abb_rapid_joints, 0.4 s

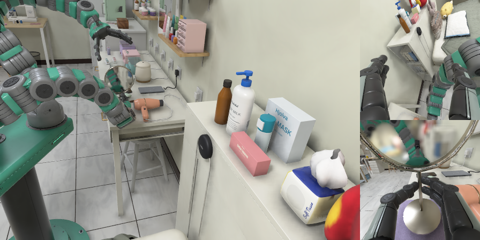R joints -56 23 7 20 -82 -26 120, 290 542 216, -50 86 -4, 86 50 0, 2, tips 0 -10 145, 12 9 146, -12 10 147. L joints 55 -8 20 33 29 21 -23, 402 266 589, 76 -48 -45, -65 -63 -43, 126, tips 0 75 145, 12 -74 147, -12 -74 147. Camera 879 -739 894, -15 85 -50, 97 21 7
T_ROB_R: MoveAbsJ [-55.7,22.8,6.7,20.1,-82.4,-25.7,120.0], vmax, fine, tool0;
T_ROB_R: g_MoveTo 2.3;
T_ROB_R: Set_thumb [0.0,-10.0,145.3];
T_ROB_R: Set_index [11.5,9.4,146.5];
T_ROB_R: Set_middle [-11.5,9.5,146.8];
T_ROB_L: MoveAbsJ [54.8,-8.1,19.6,32.6,28.5,20.6,-23.4], vmax, fine, tool0;
T_ROB_L: g_MoveTo 126.1;
T_ROB_L: Set_thumb [0.0,75.1,145.5];
T_ROB_L: Set_index [11.5,-74.1,146.5];
T_ROB_L: Set_middle [-11.5,-74.1,146.5];

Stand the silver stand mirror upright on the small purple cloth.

T_ROB_R: MoveAbsJ [-55.9,22.8,6.6,20.0,-82.0,-25.7,120.0], vmax, fine, tool0;
T_ROB_R: g_MoveTo 0.0;
T_ROB_R: Set_thumb [0.0,5.7,137.9];
T_ROB_R: Set_index [11.5,-3.3,140.6];
T_ROB_R: Set_middle [-11.5,-3.2,141.0];
T_ROB_L: Set_thumb [0.0,75.2,145.4];
